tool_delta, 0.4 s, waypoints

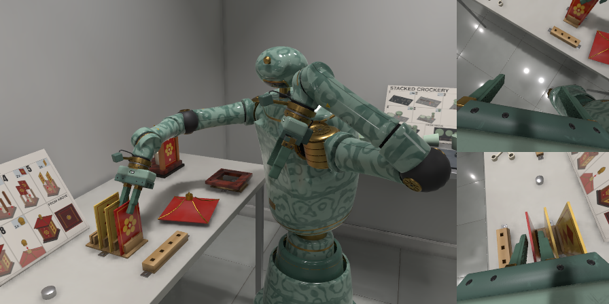R -311 514 967, -25 81 -53, -90 0 43, 22. L 97 321 796, -42 90 -11, 7 15 99, 110. Base. Camera 649, -1 33 94, 100 2 0

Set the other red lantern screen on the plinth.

R500500500499500499478 L500500500
